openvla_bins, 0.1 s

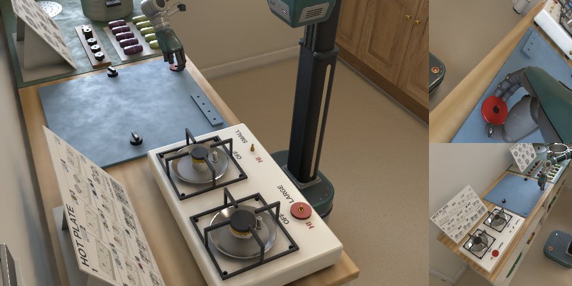R -140 -286 1702, 3 76 65, 54 54 -65, 43, tips 15 14 124, 24 71 125, 6 72 125, -10 40 60, -21 39 55. Base. Camera 1767, -2 -76 -65

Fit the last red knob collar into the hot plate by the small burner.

128 125 125 128 128 128 75 128 128 128 128 128 128 128 128 128 128 129 127 128 129 127 128 128 128
